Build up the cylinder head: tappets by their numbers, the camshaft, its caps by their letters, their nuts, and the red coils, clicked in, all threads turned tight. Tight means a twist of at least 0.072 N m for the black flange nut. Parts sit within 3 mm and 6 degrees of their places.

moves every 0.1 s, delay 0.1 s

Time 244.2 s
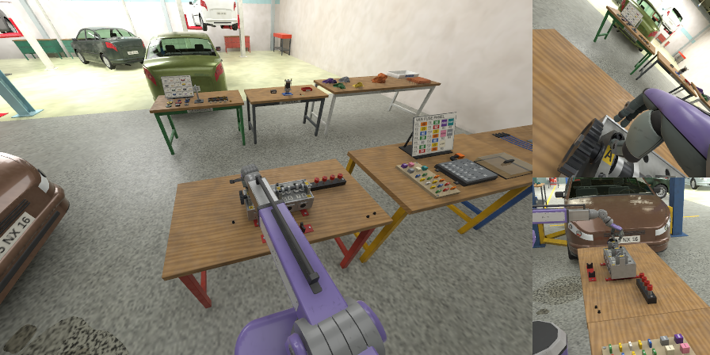C542 R468676425501600500476500597023t514528622i524566623m506565623r491531578l482532570e488624374

R535499499
R526500519m499490498
R508500529m500493498
R482499519i498494499m500498500
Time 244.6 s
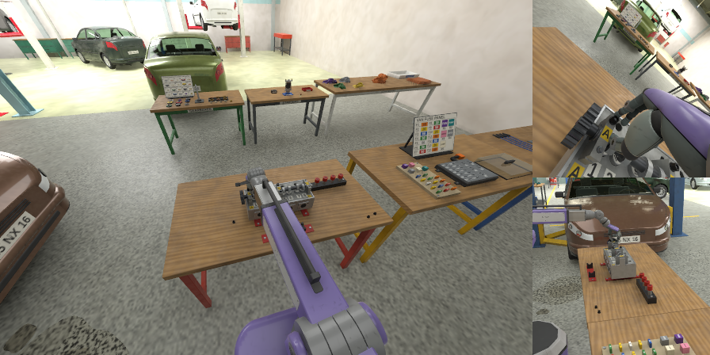C542 R477676425500600500475500597025t515529622i525571624m506567623r491531578l482532570e495624375

R468499500i500498499
R478499479m500501500
R496499469i500501500
R522499480
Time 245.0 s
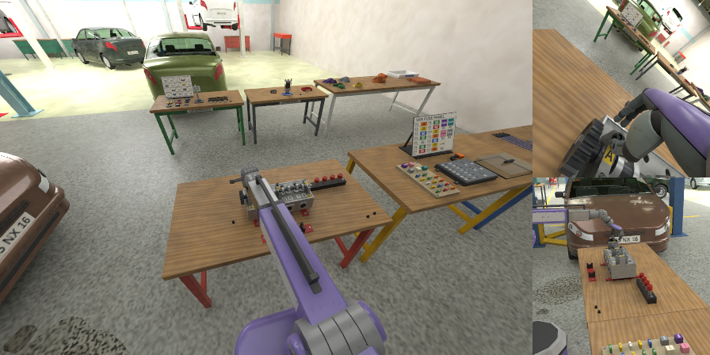C542 R468676425501600500476500597023t514528622i524565623m506566623r491531578l482532570e488624374

R534499499
R526500519m499490498
R508500529m499493498
R482499519i499494499m500498500
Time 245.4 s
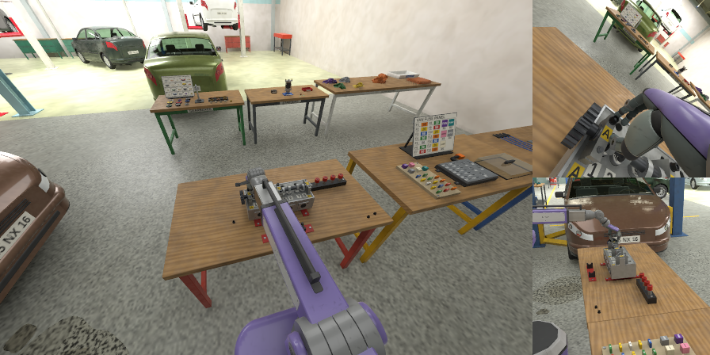C542 R477676425500600500475500597025t515529622i525571624m507567623r491531578l482532570e495624375

R468499500i500498500
R478499479m500501500
R496499469m500501500
R521499480i500501500
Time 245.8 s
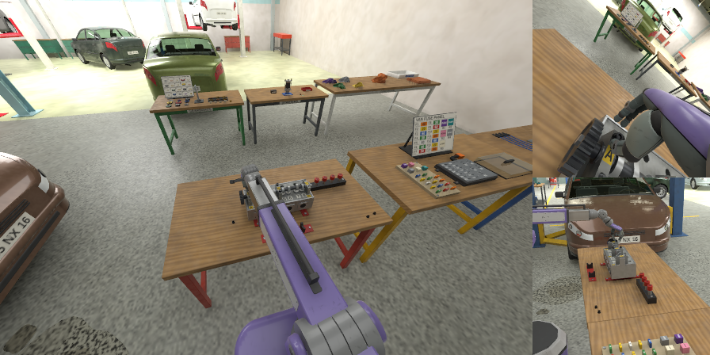C542 R468676425501600500476500597023t514528622i524565623m506566623r491531578l482532570e488624374

R533499497500499500500
R518500509499492500500m499490498
R496500511499487500500i498494499m499492498
R487500507500489500500i498490499m500498500
